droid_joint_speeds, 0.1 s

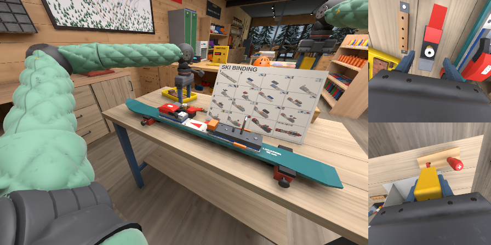R joints 119 15 -110 53 -61 97 32, 975 -88 1106, 0 0 -100, 5 -100 0, 42. L joints -47 117 58 113 109 -90 -46, 675 392 964, 0 0 -100, -100 0 0, 72. Torso joints 443. Base. Camera 138 52 1222, 70 45 -55, 54 -84 0

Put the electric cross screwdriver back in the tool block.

[-0.04, 0.00, 0.00, 0.03, -0.02, -0.05, 0.02, 0.71, 0.00, 0.00, 0.00, 0.00, 0.00, 0.00, 0.00, 0.35, -0.001, 0.000, 0.000, 0.00]
